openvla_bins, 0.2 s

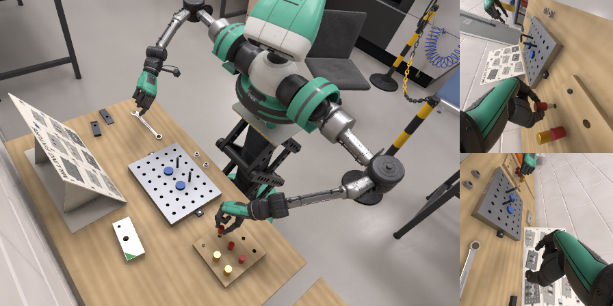R -344 -170 1165, -56 75 34, 34 58 -74, 32, tips 15 14 124, 15 79 125, 6 44 74, -10 40 67, -22 39 60. L -27 243 987, -50 80 33, 72 60 -35, 6, tips 15 -31 124, 16 -60 126, 7 -44 68, -10 -40 60, -21 -39 54. Base. Camera 970, 14 -65 -75

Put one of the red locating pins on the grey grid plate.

128 128 128 128 128 128 86 128 128 128 128 128 128 128 128 128 128 128 128 128 128 128 112 109 131 126 136 137 0 128 128 128 128 128 128 128 128 127 128 128 127 128 128 127 128 128 128
